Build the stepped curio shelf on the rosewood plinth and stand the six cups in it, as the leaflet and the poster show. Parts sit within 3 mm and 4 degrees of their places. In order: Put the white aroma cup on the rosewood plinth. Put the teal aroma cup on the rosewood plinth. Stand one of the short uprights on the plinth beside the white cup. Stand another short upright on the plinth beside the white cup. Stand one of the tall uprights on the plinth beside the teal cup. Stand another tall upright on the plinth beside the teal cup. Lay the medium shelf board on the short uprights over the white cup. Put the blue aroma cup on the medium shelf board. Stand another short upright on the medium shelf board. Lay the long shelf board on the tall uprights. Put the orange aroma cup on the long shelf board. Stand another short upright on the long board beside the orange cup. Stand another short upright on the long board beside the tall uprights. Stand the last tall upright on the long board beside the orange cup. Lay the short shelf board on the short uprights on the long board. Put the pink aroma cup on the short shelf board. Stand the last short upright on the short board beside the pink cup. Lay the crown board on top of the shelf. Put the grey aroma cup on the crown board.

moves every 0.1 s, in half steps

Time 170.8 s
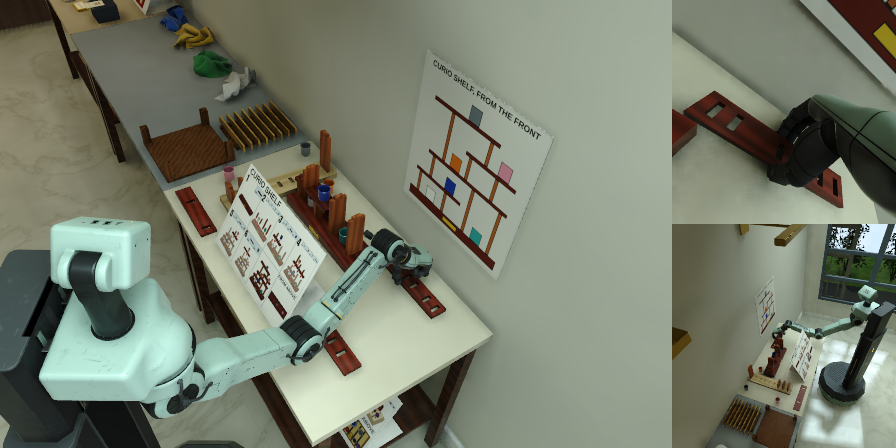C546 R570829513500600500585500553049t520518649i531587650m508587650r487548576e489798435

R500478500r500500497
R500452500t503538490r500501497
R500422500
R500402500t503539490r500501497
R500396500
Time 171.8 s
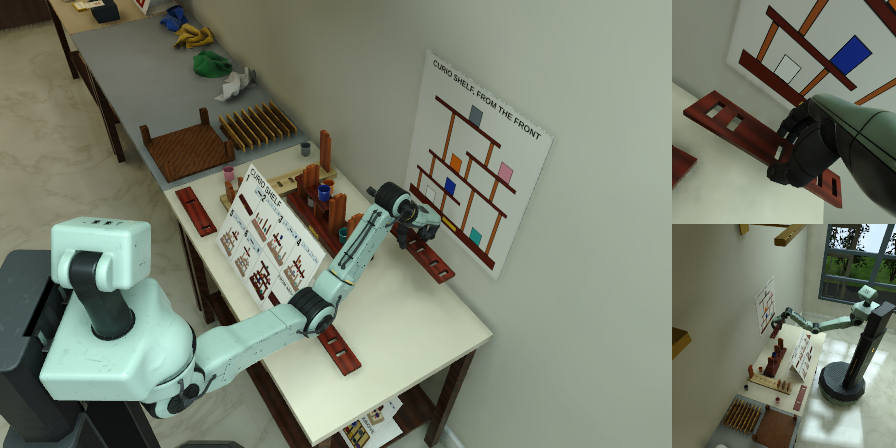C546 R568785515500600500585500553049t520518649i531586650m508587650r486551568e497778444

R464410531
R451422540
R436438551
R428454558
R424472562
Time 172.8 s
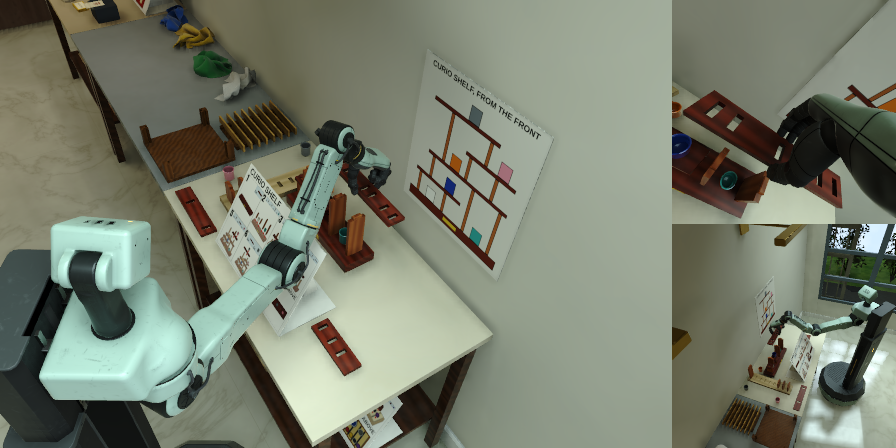C546 R532764545500600500585500553049t520518649i531586650m508587650r486551568e477760465

R421508564
R422518562
R434532553
R449540540
R470540522
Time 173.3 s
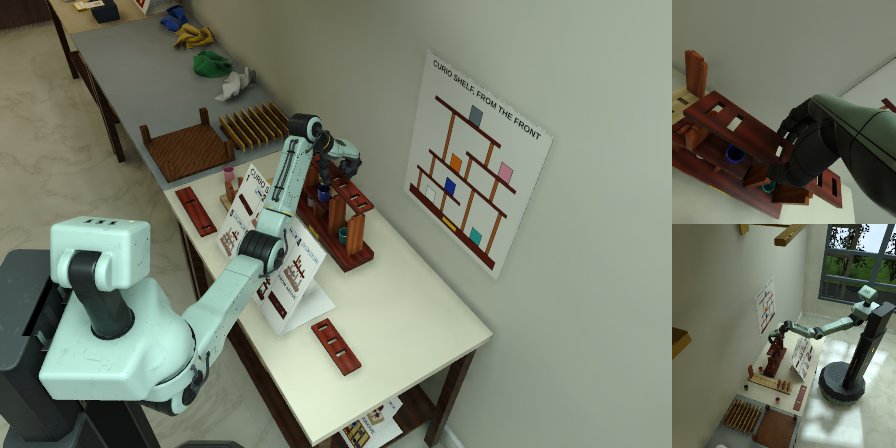C546 R513771560500600500584500554049t520518649i531586650m508587650r486551568e465758470

R487532509
R496516502
R500502500
hold
hold
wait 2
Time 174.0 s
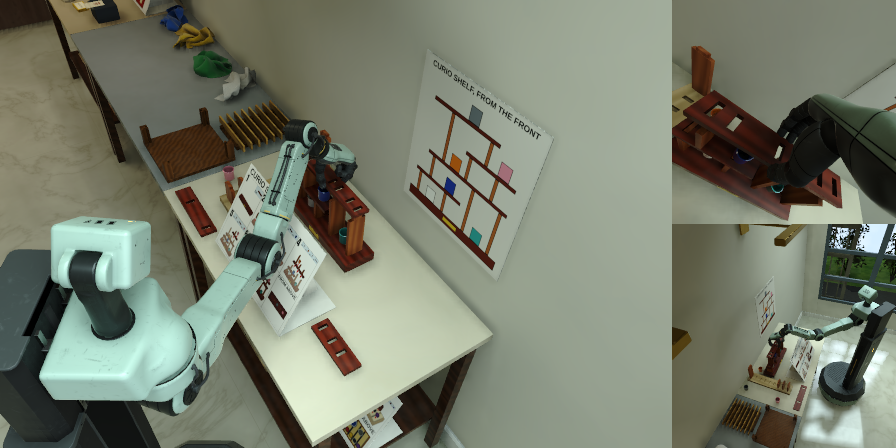C546 R511776562500600501584500554049t520518649i531586650m508587650r486551568e464761470

Rt504539490r500496502
hold
hold
Rt503539490r500497502
Rr500498501
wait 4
R500500498
R500506498
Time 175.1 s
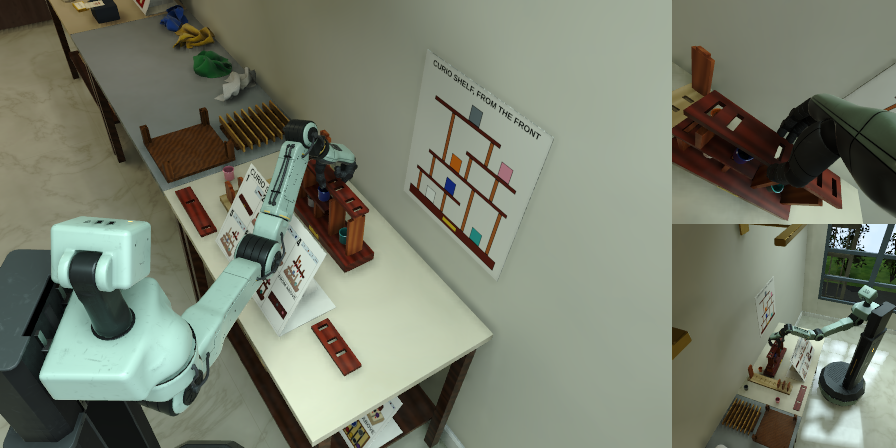C546 R511776562500600501584500554049t520518649i531586650m508587650r487545571e464761470

R500510500498500498500
R500510500
R500508500
R500508498
R500508498
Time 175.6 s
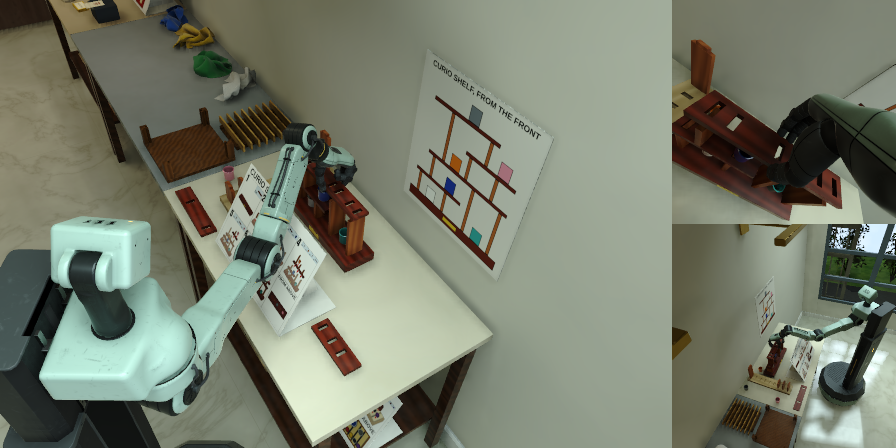C546 R511779562501600500584500554049t520518649i531586650m508587650r487545571e463763470

R500508500
R500508500
R500512500
R500512500
R500506498
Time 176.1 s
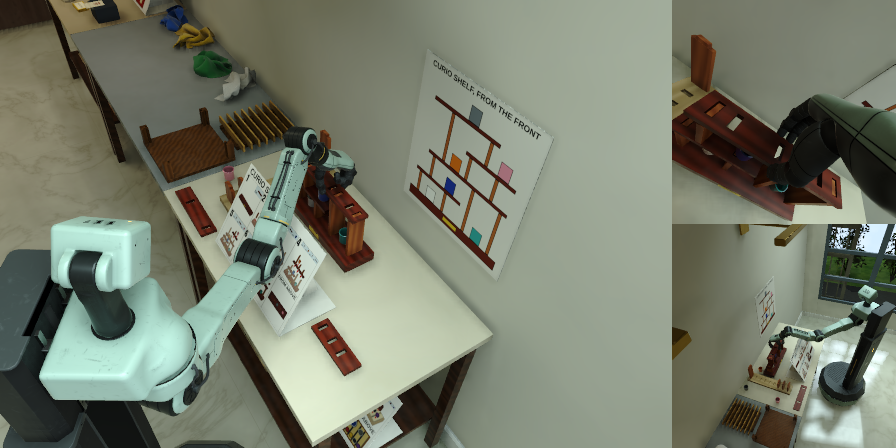C546 R511782562500600500584500554049t520518649i531586650m508586650r487545571e463765470

R500500498
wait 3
Rt501522496i499489498m500489497
Rt500502500i500499500m500499500
Rt500499500i500501500m500501500
R500500500
Rt500501500i500501500m500501500
Rt500500499i500501500m500501500
Rt500497500i500504500m500504500
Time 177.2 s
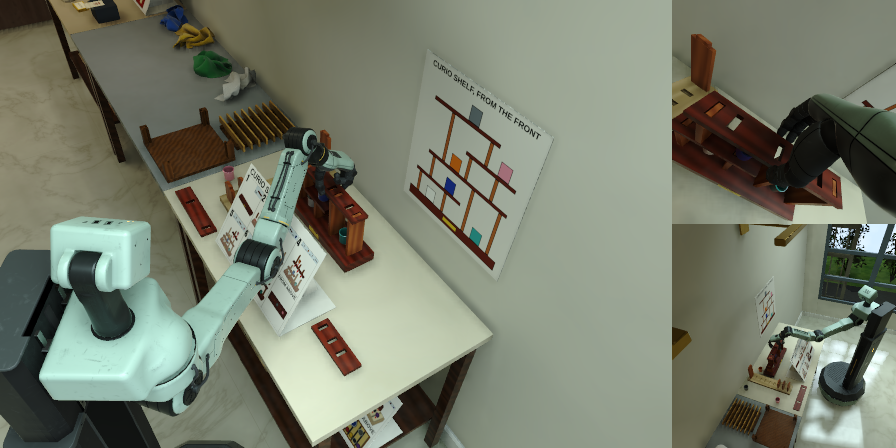C546 R511782562501600500584500554054t520515649i531589650m508589651r487545571e463765469

Rt500495500i500509500m500509500r500501504
Rt500494500i500511499m500511499r500501505
Rt500494500i500511500m500511500r500501506
Rt500494500i500509500m500509500r500502505
Rt500497500r500502504
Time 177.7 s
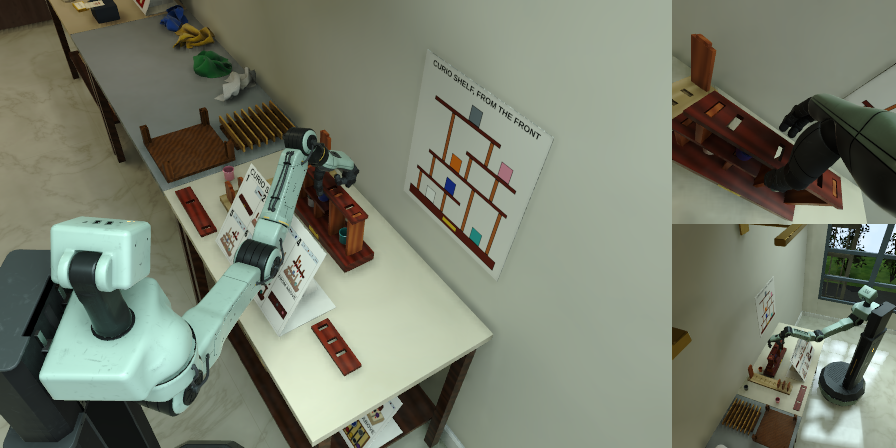C546 R511782562501600500584500554077t520507649i531603650m508603650r487547577e463765469

Rt500499500
Rt500501500
hold
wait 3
R500490500
R500474500
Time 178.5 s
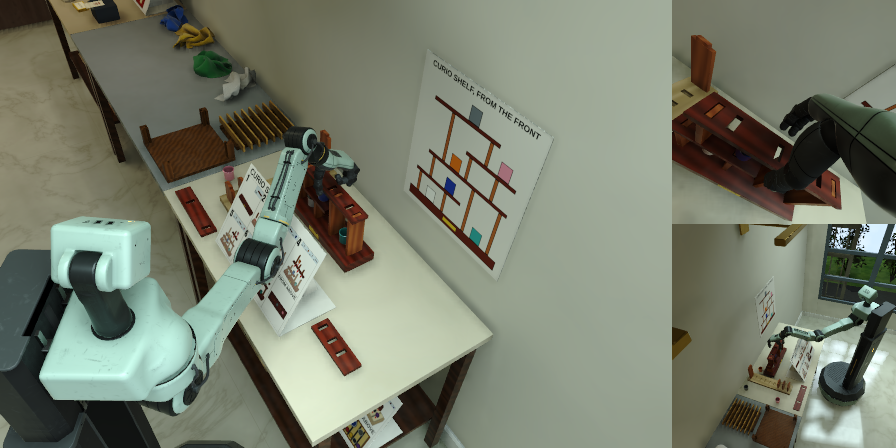C546 R511781562501600500584500554080t520507649i531606650m508606650r486548580e463764470

R500462498
R500464498
R500474500
R500490500
hold
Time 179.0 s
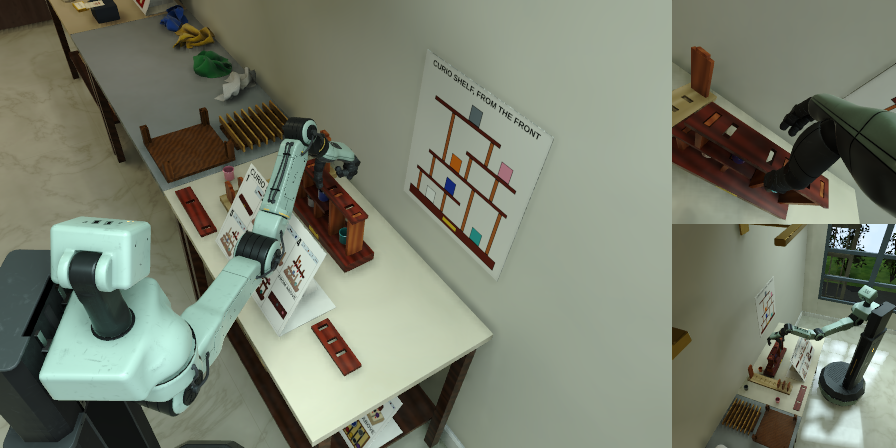C546 R511775562501600500584500554080t520507649i531606650m508606650r486548580e464759471

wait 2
Ri499501500m500500499
Rt500496501i497505501m499489498
Rt500489500i494512500m498466481
Rt500484499i493515499m499451455
Rt500485498i493512498m501463448
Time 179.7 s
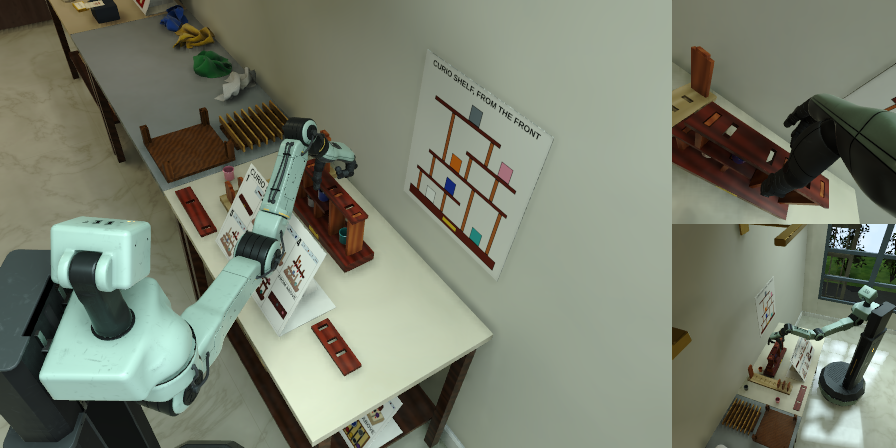C546 R511774562501600500584500554078t520493649i524621650m506560617r486548580e463759471

Ri495507498m502483462
hold
Rm500499494
Rm500500498
Ri499500500
Rt500506501i499494501
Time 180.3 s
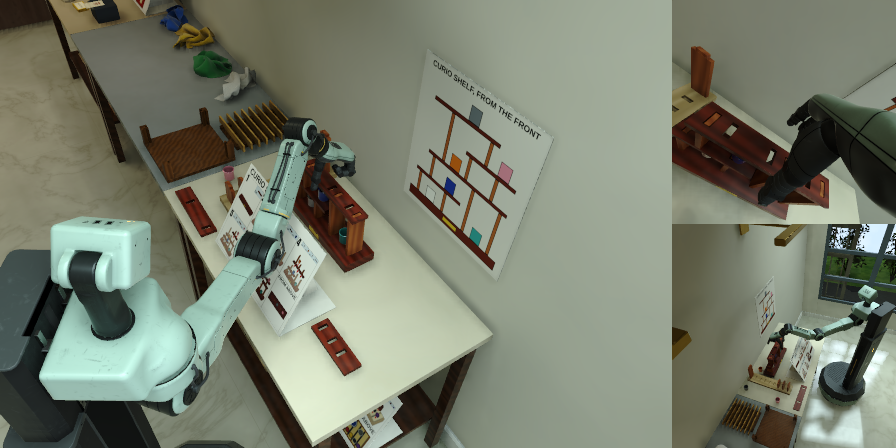C546 R511775562501600500584500554082t519487647i520625648m508552590r486548580e463759471

R500496496500504500500t500509502i499490502
R498494494500510500500t500511501i500488501
R495492492500514500500t500511500i500489500
R495490492500516500500t500510500i500490500
R497492492500514500500t500510500i500490500
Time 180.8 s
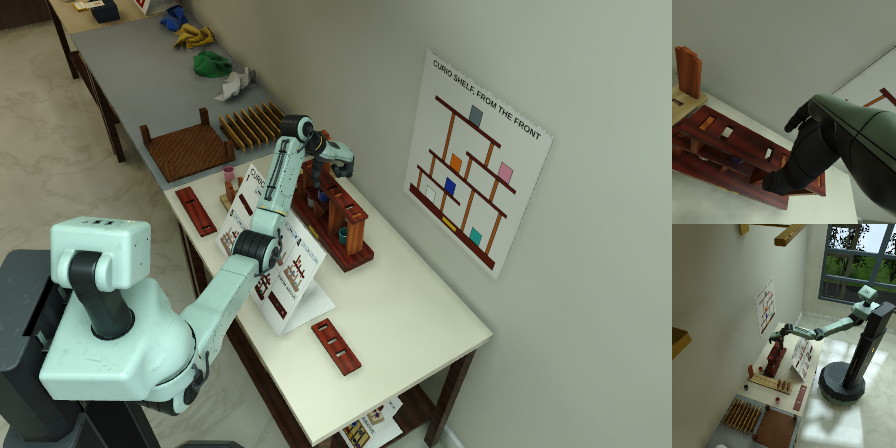C546 R510773560500600500590500544056t520504649i519606650m508552590r486548580e462758471

R498494494500510500500t500510500i500495500
Rt500504500i500495500
Rt500503500i500496500
Rt499500500i500498500
Rt500512499i501489499m500500498r500500498
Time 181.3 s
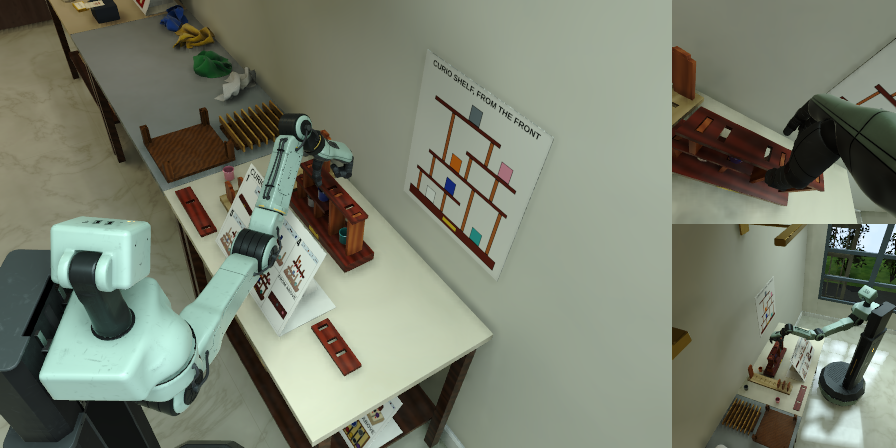C546 R510772560500600500591500541045t519511649i519599650m508552590r486548580e462758472

Rt500501500i500499500m499500500r500500501
Rt500501500m500500501r500500501 B499500498
Rt500497500m500500501r500500501 B497500494
B495500489
B493500485
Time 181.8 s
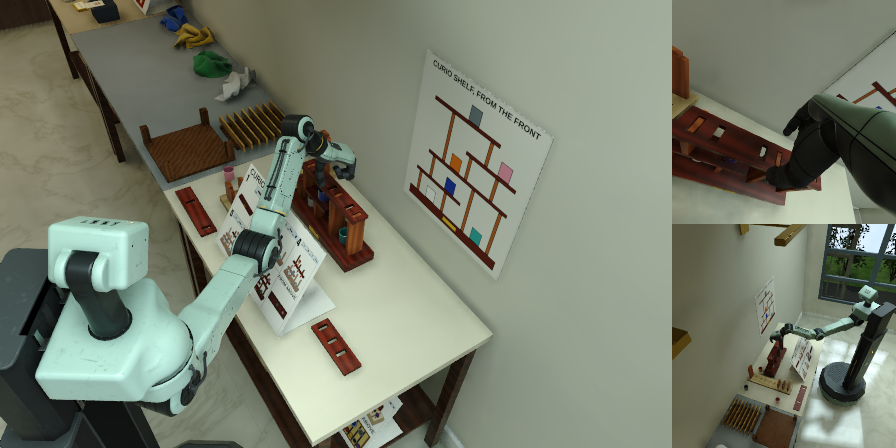C546 R513772557501600500592500539042t519514649i520598650m508552590r486548580e462758471

B491500480
B489500475
R502500498 B487500471
B485500466
B483501462
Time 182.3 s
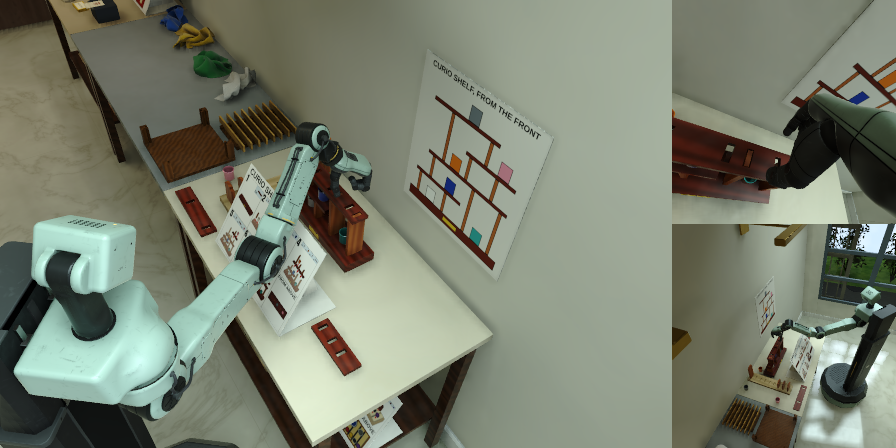C546 R525772545500600500596500529042t519514649i520598650m508552590r486548580e465758465

B481501458
B480501455
B478501452
B476501449
R499498498 B475501445
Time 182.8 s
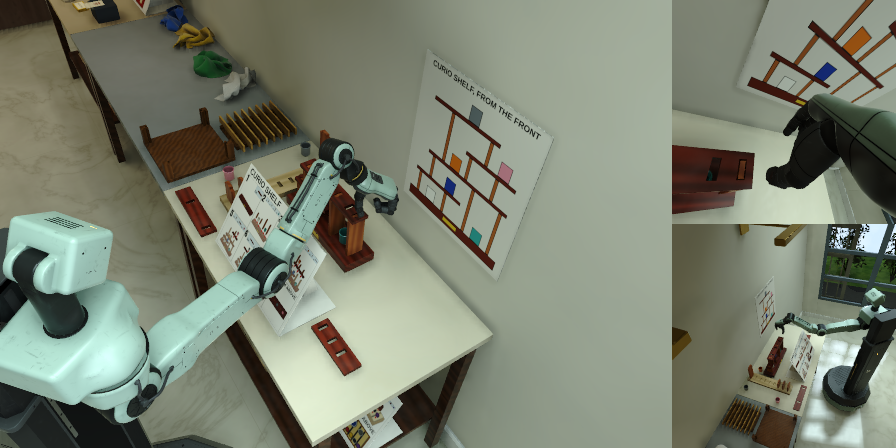C546 R542772522500600500599500511042t519514649i520598650m508552590r486548580e468758455

B474502442
B473502440
R502500499 B471502439
B470502437
B470502434
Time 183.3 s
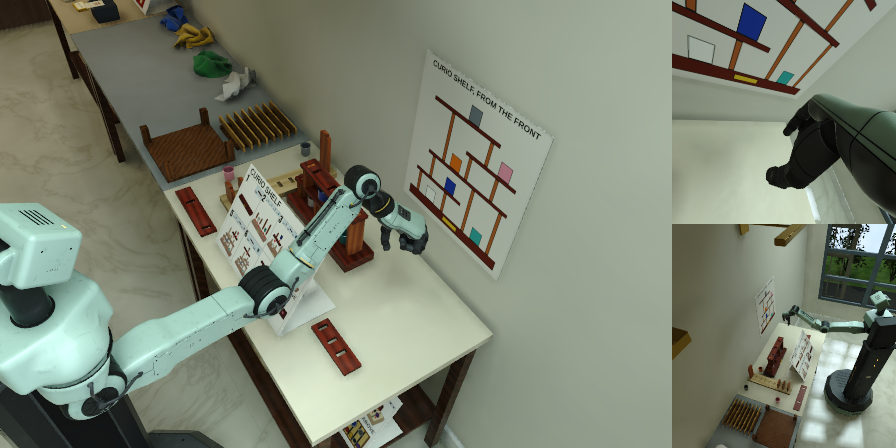C546 R558772488500600500599500487042t519514649i520598650m508552590r486548580e470758441

R499500498500502500500 B470502433
B469502432
R500500500 B469502432
B468502431
B468502430
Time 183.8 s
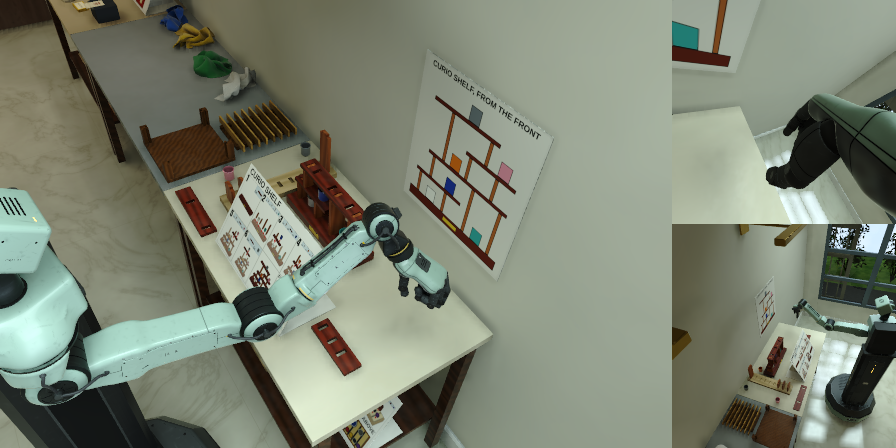C546 R565772451500600500593500463042t519514649i520598650m508552590r486548580e468757425

B469502431
B469502432
B469502432
B470502433
B471502435
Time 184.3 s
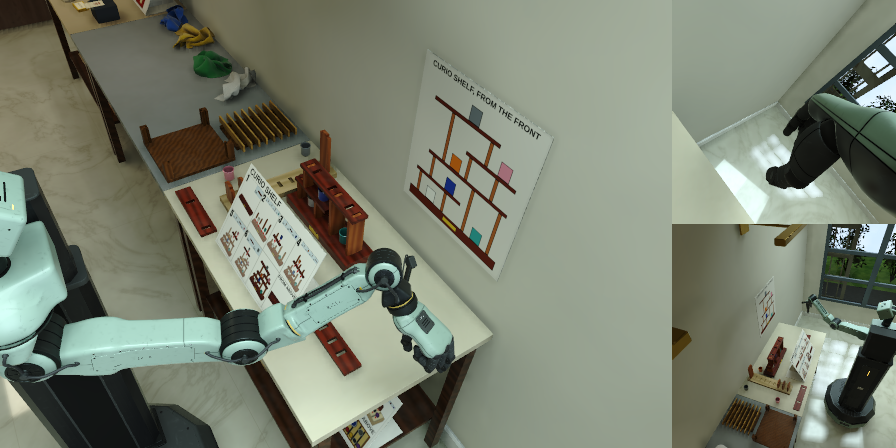C546 R561772406500600500578500437042t519514649i520598650m508552590r486548580e462757411

B471502438
B472502440
B473502442
B475502445
R500500500 B476502449
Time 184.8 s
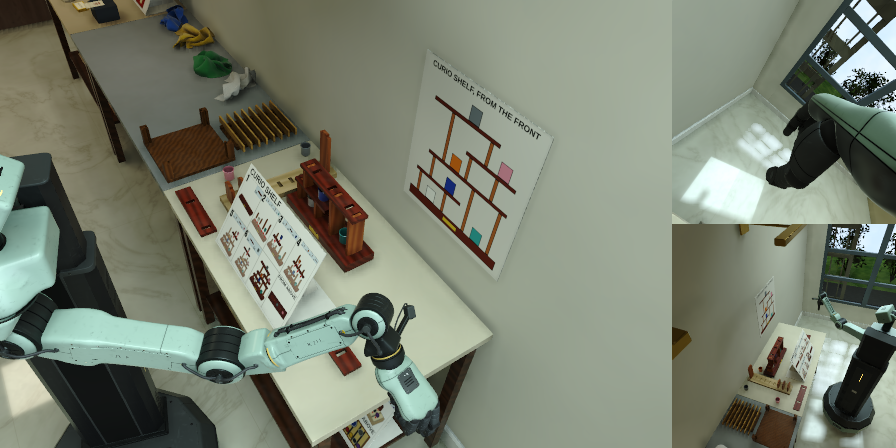C546 R549772372500600500562500421042t519514649i520598650m508552590r486548580e454757399

B478502452
B479502456
B481502459
R500500502 B483501463
B485501467
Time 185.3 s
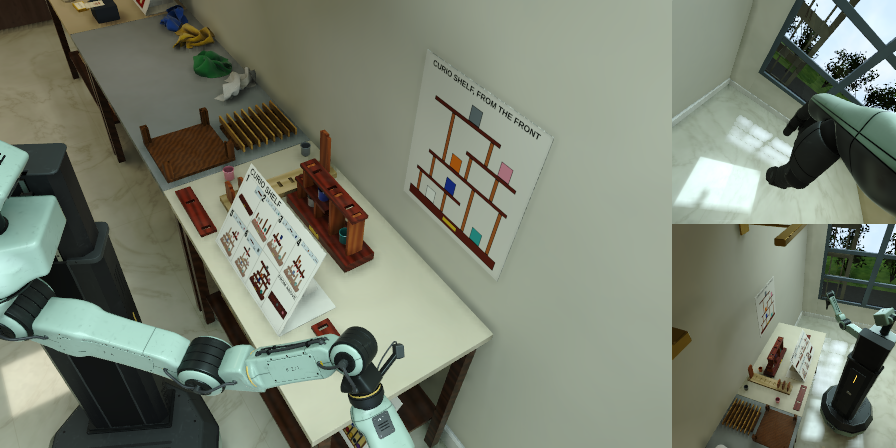C546 R537772352500600500548500412042t519514649i520598650m508552590r486548580e446758393

B486501469
B488501473
R500498500 B491501479
R502498500500498500500 B493501483
R502500502 B495501487
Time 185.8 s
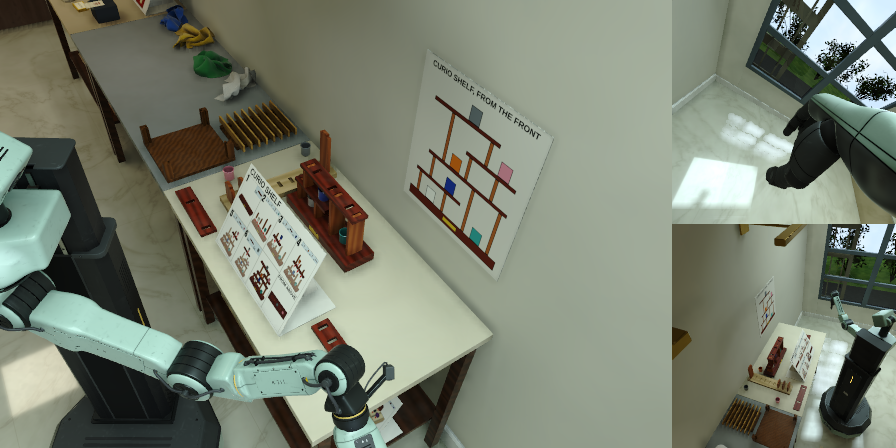C546 R529772341500600500541500409042t519514649i520598650m508552590r486548580e441757390

B497501492
hold
B495501502
B488501510
B480501521
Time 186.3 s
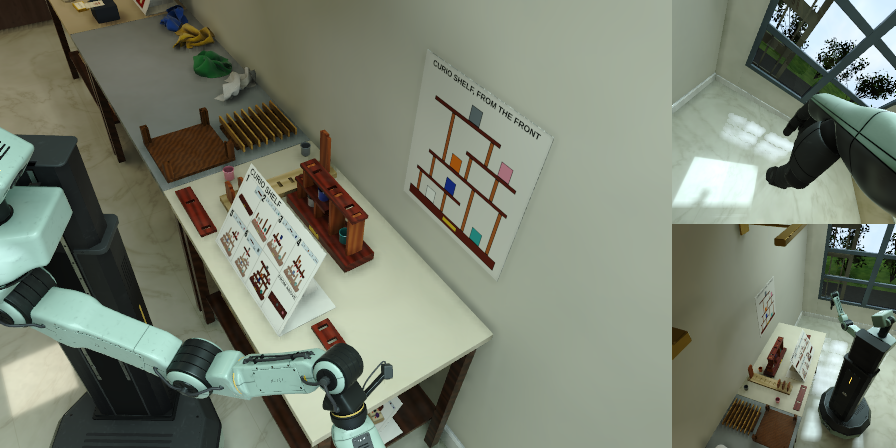C546 R529772345500600500542500409042t519514649i520598650m508552590r486548580e441757393

R501496510 B473500533
B465499543
R502500506 B459498549
B453498553
B448497558
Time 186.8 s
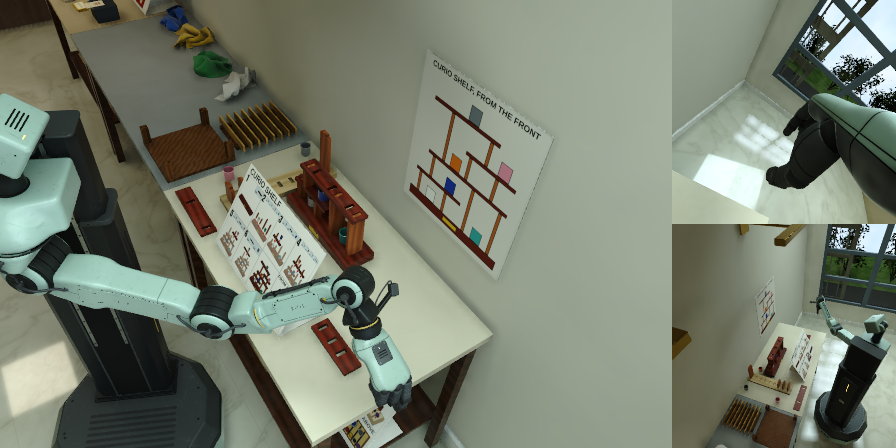C546 R540772396500600500555500416042t519514649i520598650m508552590r486548580e446757426

B444496562
B441496564
R500498502 B439495564
R498498502500500500500 B438495564
R498498501 B438495562
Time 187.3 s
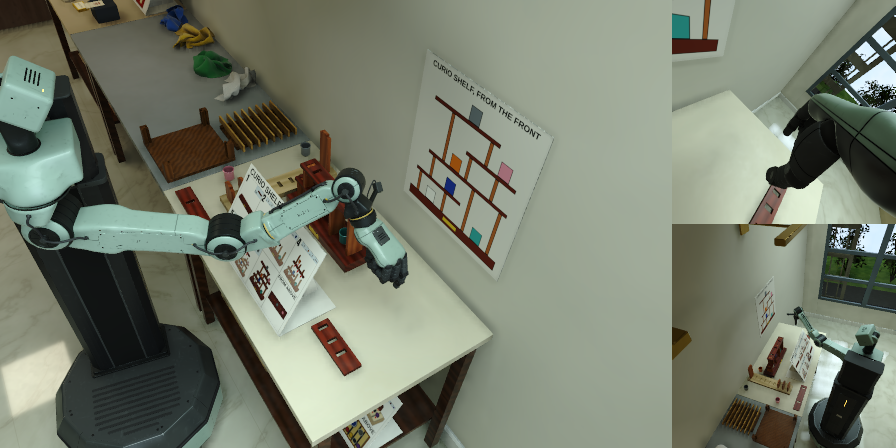C546 R542772477500600500573500431042t519514649i520598650m508552590r486548580e444757483

B439495560
B442495556
R499498497 B446496551
B450496546
B455497542
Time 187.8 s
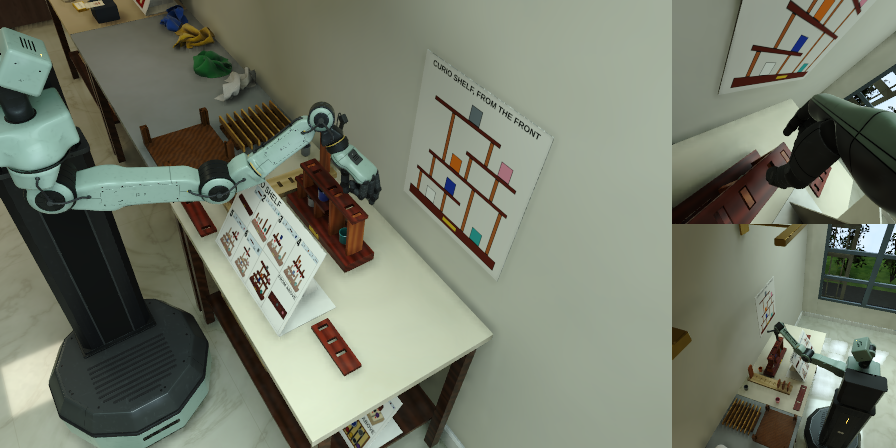C546 R528772548500600500586500448042t519514649i520598650m508552590r486548580e429757534

R499500497 B461497535
B467498529
R500500496 B474498521
R502500494 B482498514
R502500494 B491498507
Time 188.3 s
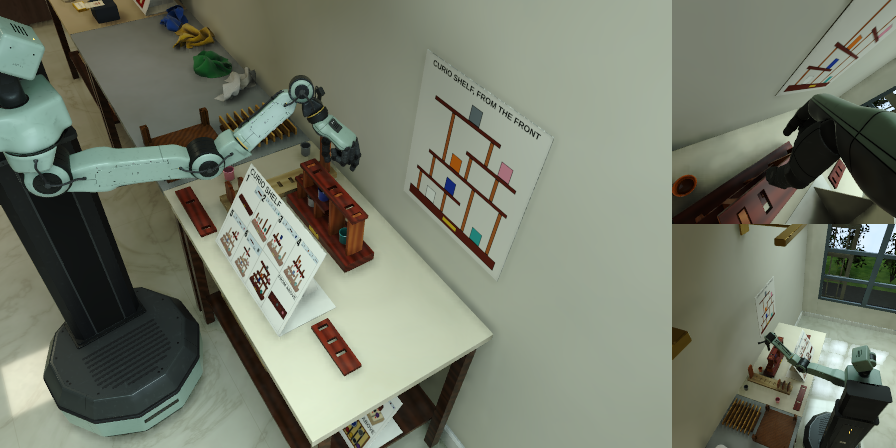C546 R516772578500600499590500456042t520514649i520598650m508552590r486548580e418757559

B498498505
B500498511
B500498524
R497498508 B500498535
R497498508 B501498544
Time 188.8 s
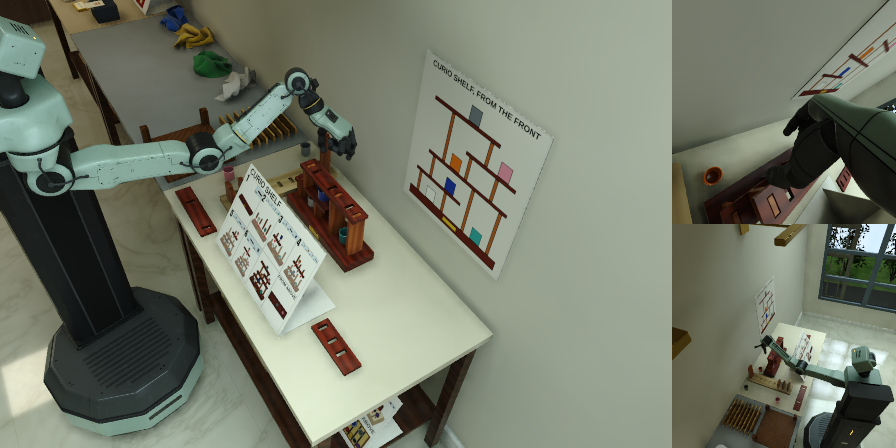C546 R512772594500600500593500463042t519514649i520598650m508552590r486548580e416757565

R499500502 B501498551
B500498557
R499500501 B500498560
B501498560
B501498560
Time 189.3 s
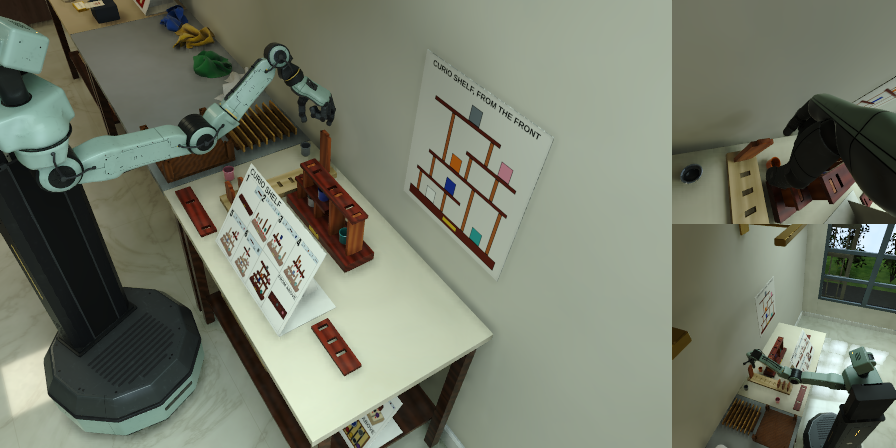C546 R494772637500600500599500485042t519514649i520598650m508552590r486548580e407757587

B500498556
B500498549
B501498541
B501498532
R504500495 B500498522
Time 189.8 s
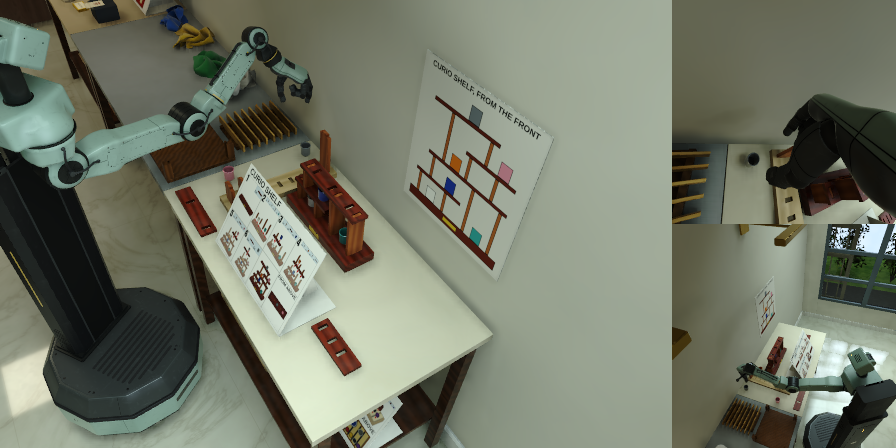C546 R476772665500600500600500501042t519514649i520598650m508552590r486548580e396757604

B500498510
R501498497
hold
R501500497
hold
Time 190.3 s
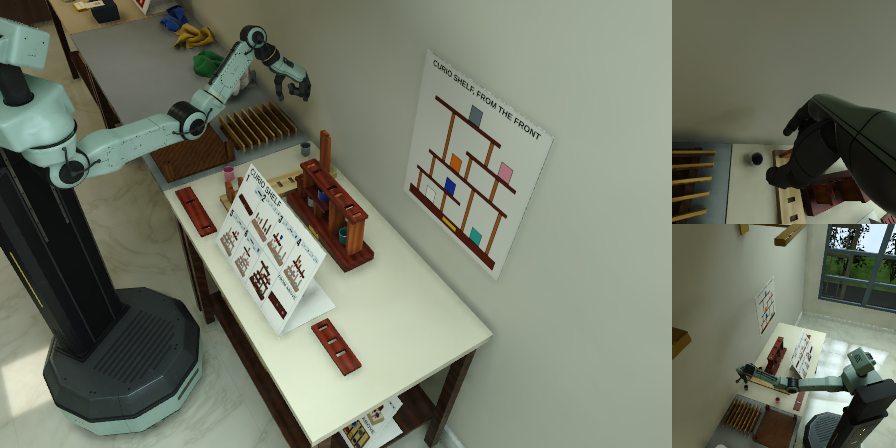C546 R475772666500600500600500502042t519514649i520598650m508552590r486548580e396757605

hold
hold
hold
B500500500 E495501
E476505
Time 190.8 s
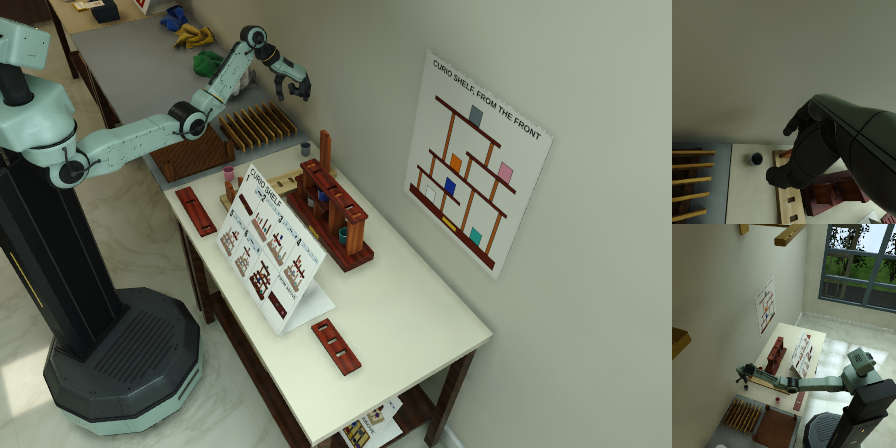C546 R475772666500600500600500502042t519514649i520598650m508552590r486548580e396757605

E446511
E413518
E385523
E367526
E362527
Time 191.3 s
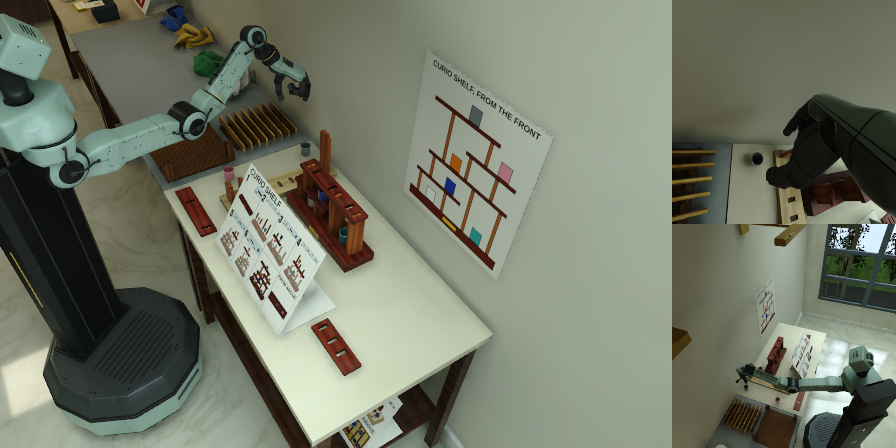C546 R475772666500600500600500502042t519514649i520598650m508552590r486548580e396757605

E370526
E391522
E422516
hold
hold
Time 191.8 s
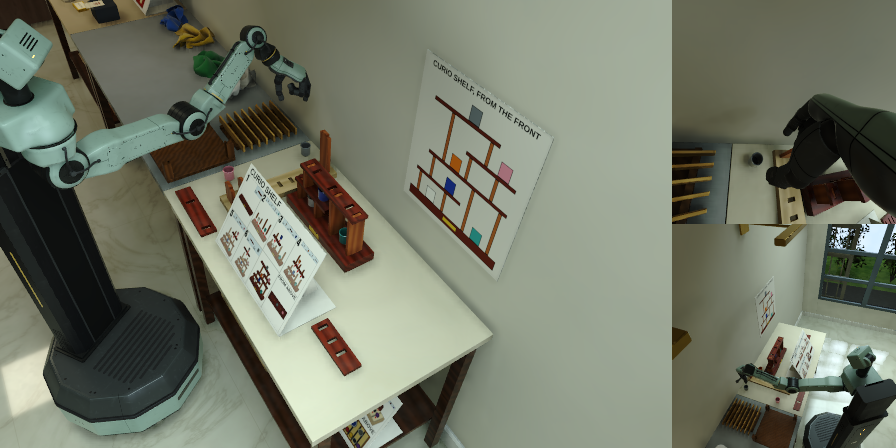C546 R475772666500600500600500502042t519514649i520598650m508552590r486548580e396757605

hold
hold
hold
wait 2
R501510478500504500500
R502522456500508500500
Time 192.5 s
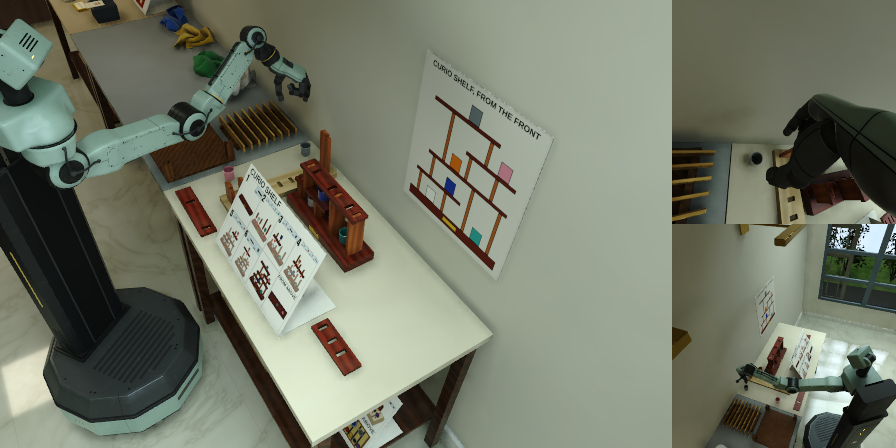C546 R475773664500600500600500501042t520514649i520598650m508552590r486548580e396759604

R504534434500512500500
R505540420500514500500
R509546412500516502500
R513546412498518502500
R521548415498518500500
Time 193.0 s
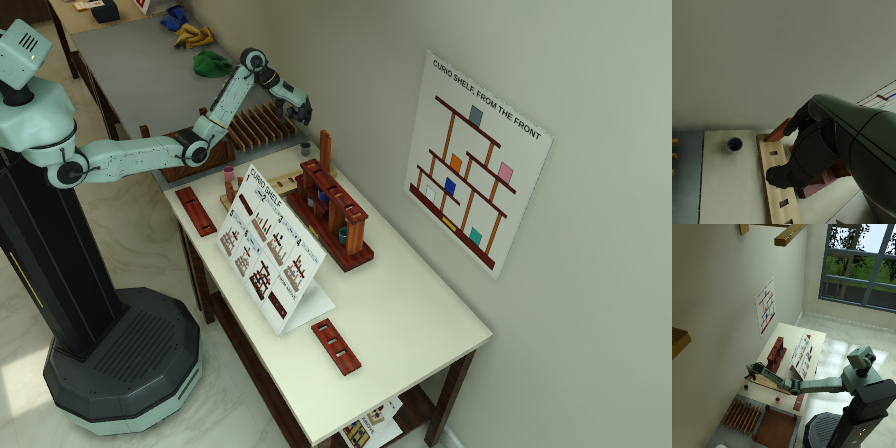C546 R477784643500600501599500487042t520514649i520598650m508552590r486548580e397778595

R527550417498518500500
R537550421498518502500
R547548428500518502500
R558548434500518500500
R566546442498518500500
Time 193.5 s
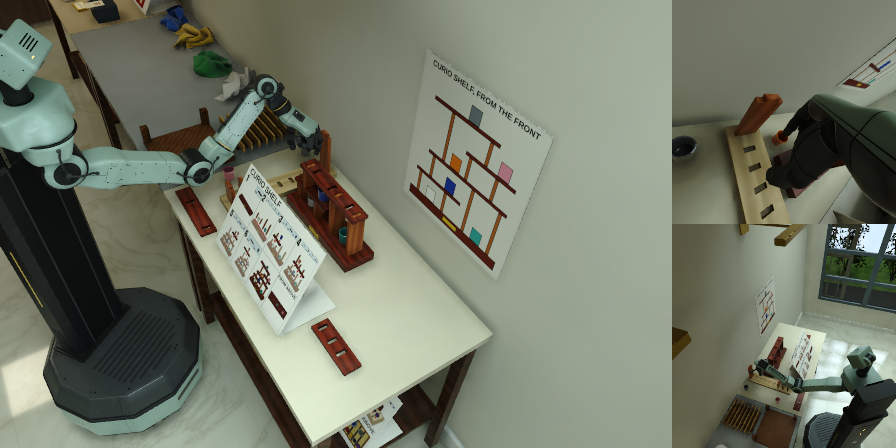C546 R489798623500600500595500470042t520514649i520598650m508552590r486548580e401787584

R570548451498516500500
R570548457500514498500
R561548462500514498500
R549546470500512498500
R533538481
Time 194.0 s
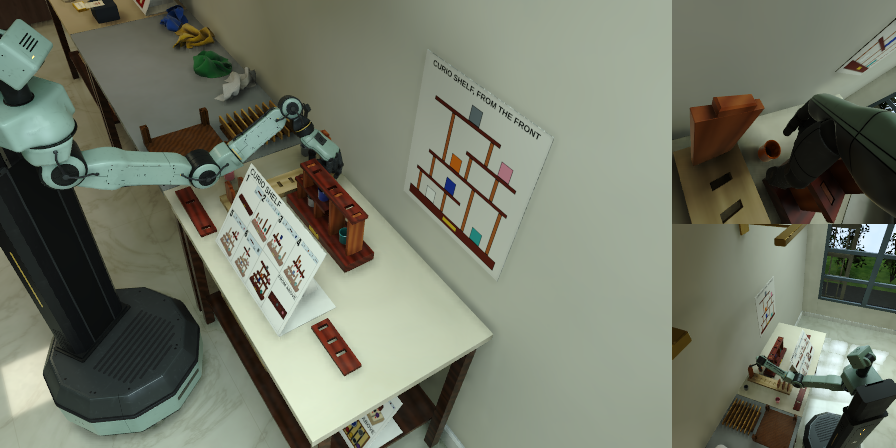C546 R506811611499600500590501457042t520514649i520598650m508552590r486548580e408783578

R516528491500502498500
R504516496
hold
hold
hold
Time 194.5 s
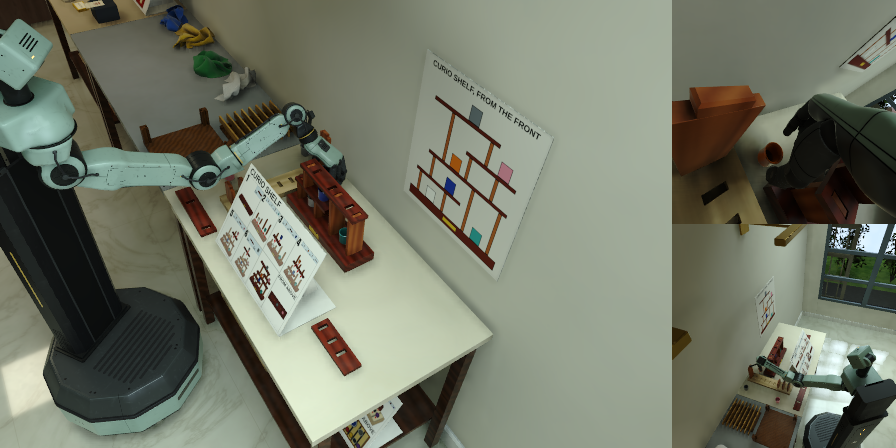C546 R508815609500600500590500457042t520514649i520598650m508552590r486548580e408783577

hold
hold
R502522502t500503500i500498500
R502542502t500506500i500495500
R500544500t500509500i500492500
R500534500t500511500i500490500
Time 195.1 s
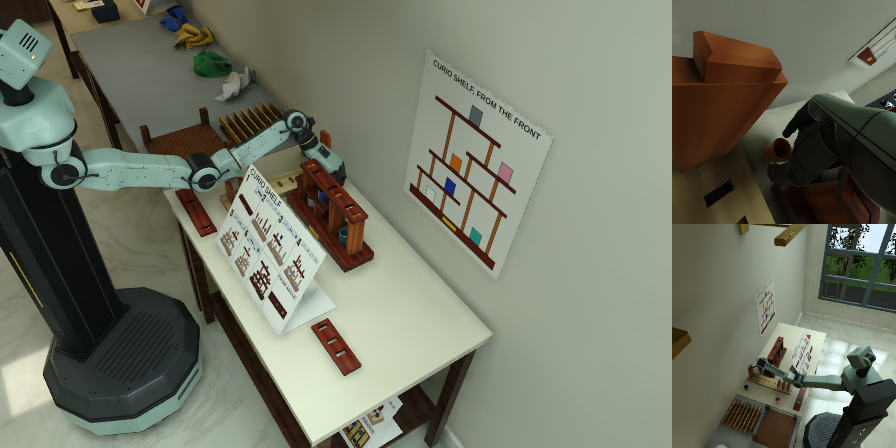C546 R508823610500600499590500457032t520521649i520592650m508552590r486548580e408785576

R500520500502502498500t500510500i500489500
Rt500509500i501489500
R500498500500500500500t500509500i501489500
Rt500509500i500498500
Rt500502499i500496499m500500499r500500499
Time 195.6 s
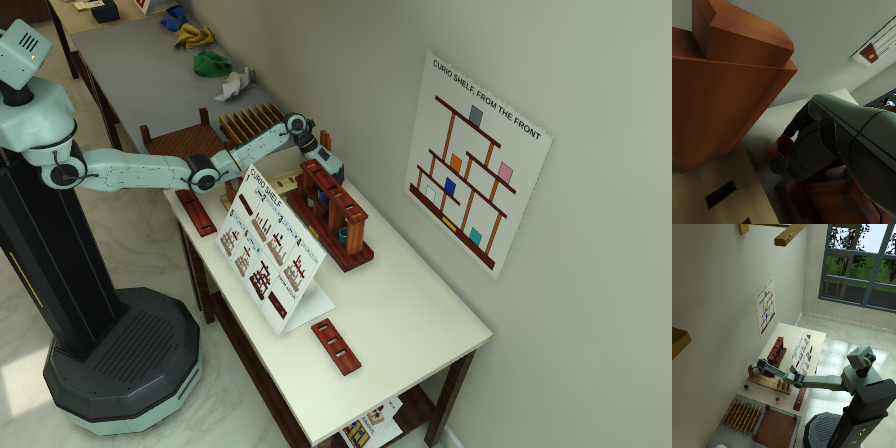C546 R508824610500600500590500456018t519531649i520584651m508552589r486548580e407786576

Rt501506498i501490497m500500496r500500497
R500500498t501509497i502485496r500500496
Ri502488497m500500496
Rt502514497i502487497m500500496r500500497
Rm500500496r500500497
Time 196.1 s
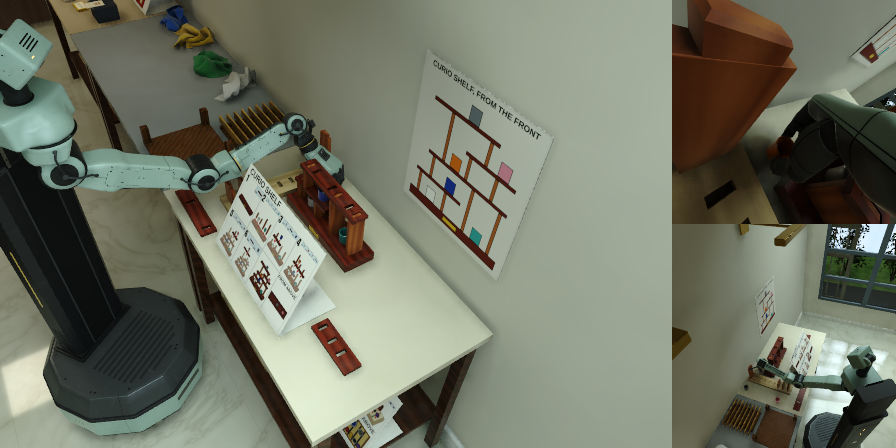C546 R508825610500600500590500456018t519529648i521581650m508552583r487548575e407786576

Rm500500496r500500497
R500496500m500500496r500501497
R500490500m500500496r500501497e500490500
R500482500e500482500
R498476500m500501497r500501497e500476500
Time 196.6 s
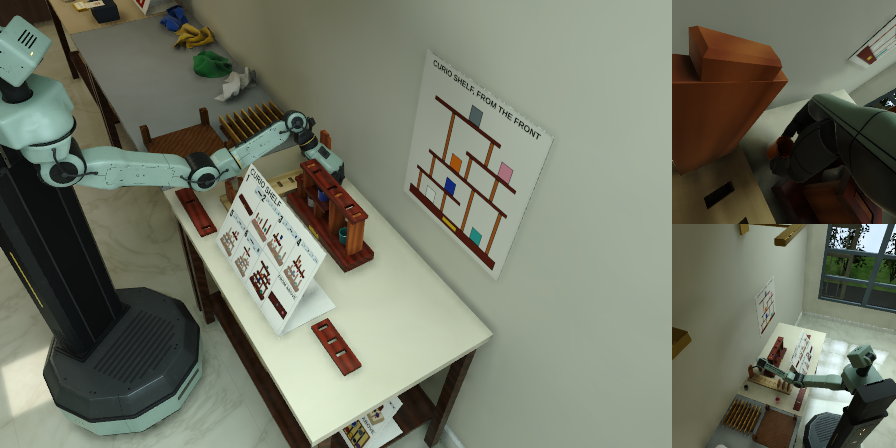C546 R508822610500600500590500456018t519530648i520581650m508553578r486549571e407784576

R498472500e500472500
R500466500e500466500
R500458500r500502499e500462500
R500452500e502458500
R500450500e502458500
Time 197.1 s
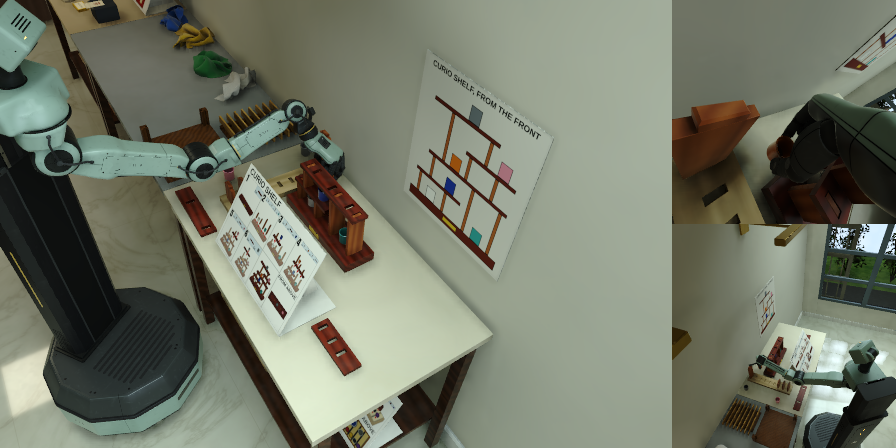C546 R508812610500600500590500456018t519530648i520581650m508554576r486552568e407775576

R500458500e500460500
R500462500e500462500
R500464500e500464500
R500466500e500466500
R500466498e500466500
